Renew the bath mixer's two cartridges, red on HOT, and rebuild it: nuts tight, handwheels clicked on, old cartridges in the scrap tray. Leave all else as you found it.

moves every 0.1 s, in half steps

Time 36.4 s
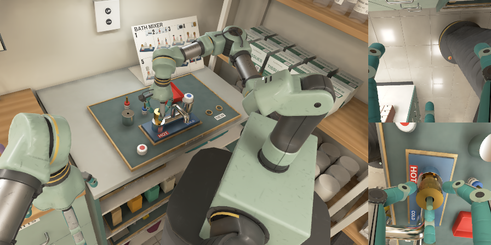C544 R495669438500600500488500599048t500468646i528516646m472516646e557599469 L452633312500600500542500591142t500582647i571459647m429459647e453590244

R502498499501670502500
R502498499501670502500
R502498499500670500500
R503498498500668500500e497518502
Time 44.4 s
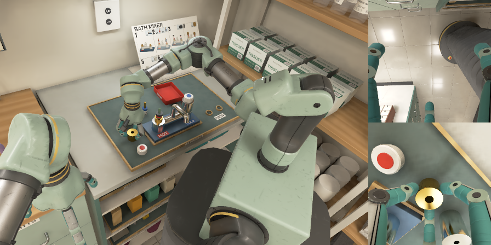C544 R470690425500600501425500566040t500471646i524513646m476514646e528607458 L452633312500600500542500591142t500582647i571459647m429459647e453590244

R505446502498502501500t500497500i503502500m497502500
R521408509498510501500
R543376520498522501500t500498500i502502500m498501500
R569356533500534500500i502501500m498501500
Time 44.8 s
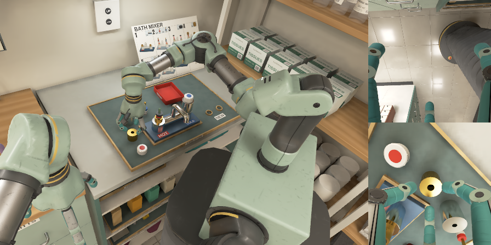C544 R471679426500600500427500569047t500468646i527515646m473516646e532601459 L451633312500600500542500591142t500582647i571459647m429459647e453590244

R591352544499544498500t500499500i502501500
R606360551499552498500t500499500i501501500
R611378552499554498500
R599416546499550498500
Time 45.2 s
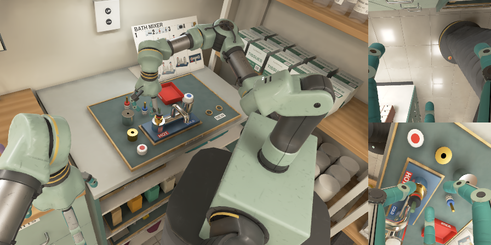C544 R485658433500600500446500584050t500467646i529516646m472516646e549591464 L452633312500600500542500591142t500582647i571459647m429459647e453590243

R578452537499540498500
R549480523
hold
hold
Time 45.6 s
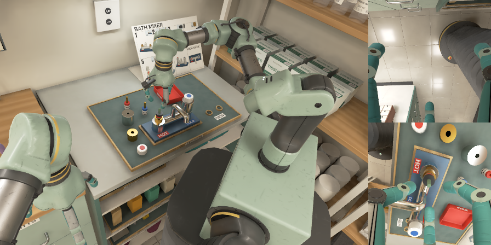C544 R494653438500600499461501592050t500467646i529516646m472516646e559589467 L452633312500600500542500591142t500582647i571459647m429459647e453590244

R504498500502502499500
hold
hold
hold
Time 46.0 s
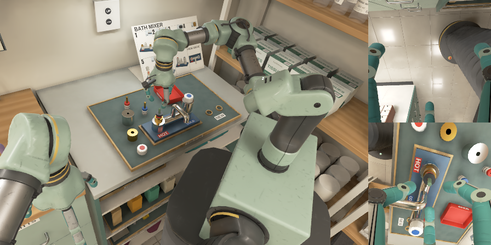C544 R495653438500600500462500592050t500467646i529516646m472516646e560589467 L452633312500600500542500591142t500582647i571459647m429459647e453590244

R503514496t500504500i497498500m503498500
R503532496501500502500i496498500m504498500
R503552496t500504500
R503562496t500504500i496498500m504498500
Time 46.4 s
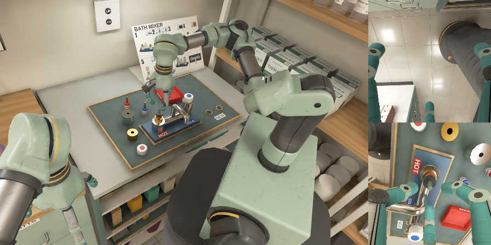C544 R495658438500600500462500592042t500471646i525515646m475514646e559591467 L452633312500600500542500591142t500582647i571459647m429459647e453590244

R502556499t500504500i496498500m504498500
R502546499t500504500m504498500
R502528499t500504500i496498500m504498500
Rt500504500i496498500m504498500
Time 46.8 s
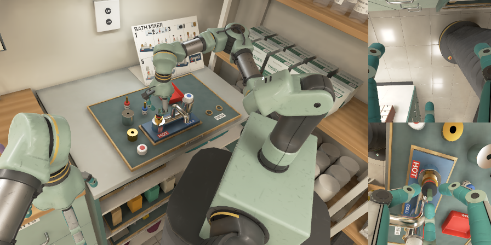C544 R495665438500600500462500592032t500476646i521512646m479512646e558595468 L452633312500600500542500591142t500582647i571459647m429459647e453590244

Rt500504500i496498500m504498500
Rt500504500i496498500m504498500
Rt500504500i496498500m504498500
Rt500504500i496498500m504497500
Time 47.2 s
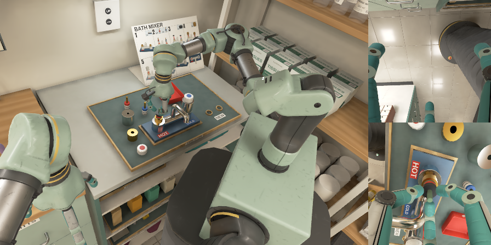C544 R495665438500600500462500592023t500481646i517510646m483510646e558596468 L452633312500600500542500591142t500582647i571459647m429459647e453590244

Rt500504500i496497500m504497500
Rt500504500i496497500m504497500
Rt500504500i496497500m504498500
Rt500504500i496498500m504498500
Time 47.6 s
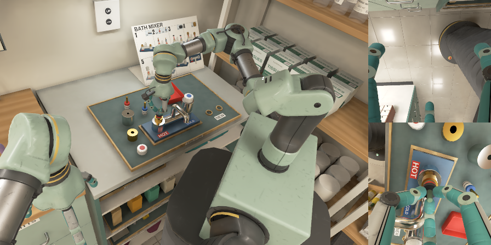C544 R495665438500600500462500592012t500486646i512507647m488507647e558596468 L452633312500600500542500591142t500582647i571459647m429459647e453590244

Rt500504500i496498500m504498500
Rt500504500i496498500m504497500
Rt500504500i496497500m505497500
Rt500503498i495497497m505497497
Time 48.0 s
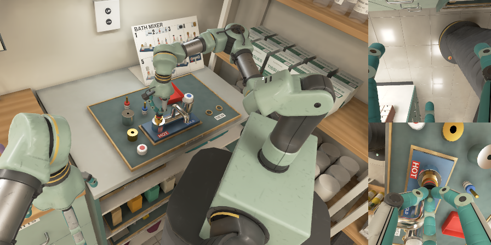C544 R495665438500600500462500592006t500489647i510506647m491505648e558596468 L452633312500600500542500591142t500582647i571459647m429459647e453590244

Rt500511494i485492490m515492490
R502494499t500518489i477487482m523487482
R502474499t500520487i475486480m525486479
R503448501500502500500t500519488i476486481m525486480
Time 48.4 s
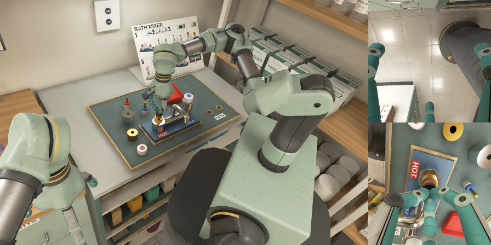C544 R495664438500600500462500592003t500491645i508505646m492504646e558595468 L452633312500600500542500591142t500582647i571459647m429459647e453590244

R503422519500506500500
R506410547500512500500m524486481
R510422593500522500500
R513444635500532500500
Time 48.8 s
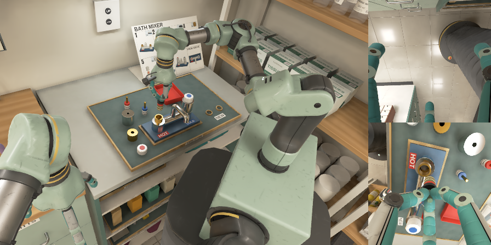C544 R495652446500600500468500595003t500491645i508504646m492504646e562591468 L452633312500600500542500591142t500582647i571459647m429459647e453590244

R515472668500540500500
R518494685500542500500e531508506
R518512689500544500500e515514506
R520524688502544499500
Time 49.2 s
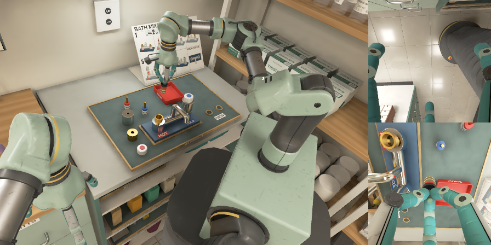C544 R497651473500600499489501599002t500491645i508504646m492504646e568591469 L452633312500600500542500591142t500582647i571459647m429459647e453590244

R518538685502542499500
R518552680503542501500
R515576668503538501500
R514598645503534501500
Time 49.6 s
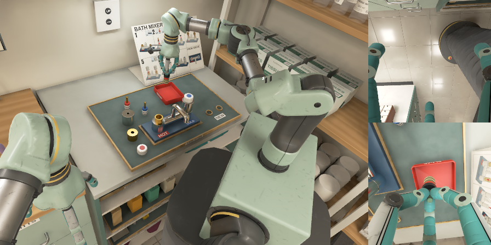C544 R499659500500600499511501599002t500491645i508504646m492504646e565596470 L452633312500600500542500591142t500582647i571459647m429459647e453590244

R511616602503524501500
R508622560503516501500
R502604524
R501576506
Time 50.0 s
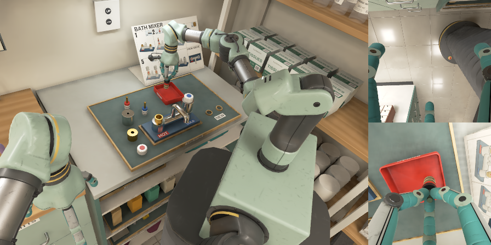C544 R500677510500600499520501598002t500491645i508504646m492504646e559606470 L452633312500600500542500591142t500582647i571459647m429459647e453590244

R502542499503502501500
R503520496
hold
hold
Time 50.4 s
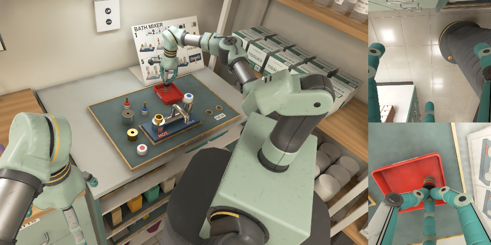C544 R500681510500600500520500598002t500491645i508504646m492504646e558609471 L452633312500600500542500591142t500582647i571459647m429459647e453590244

hold
R501498497
hold
Rt500510495i487493492m513493492
R501498497500502500500t500499500i499500500m501500500
Rt500498500i501501500m499501500
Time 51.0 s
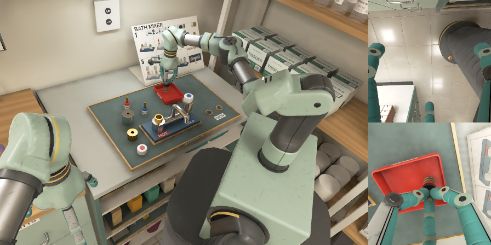C544 R500681510500600500520500598003t500490646i509505646m492505646e558609471 L452633312500600500542500591142t500582647i571459647m429459647e453590244

Rt500497500i502501500m498501500
R501484497t500497499i503502499m497502499
R501458497499500498500t500492500i507504500m492504500
R485430481499506498500t500484501i515509500m485509500
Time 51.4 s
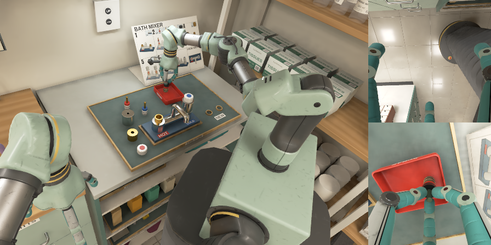C544 R500681510500600500521500598010t500487645i511506646m489506646e558608470 L452633312500600500542500591142t500582647i571459647m429459647e453590244

R456412454499516498500t500482501i517510501m483510501
R419416419500528500500
R387432391500540500500t500493500
R366456373500546500500
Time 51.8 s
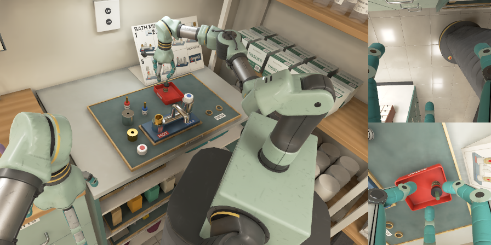C544 R493669504500600500529500596047t500468646i528516647m473516647e553602469 L452633312500600500542500591142t500582647i571459647m429459647e453590244

R355476363500550500500
R354498361500552500500
R358518364500552500500
R379536382500544500500
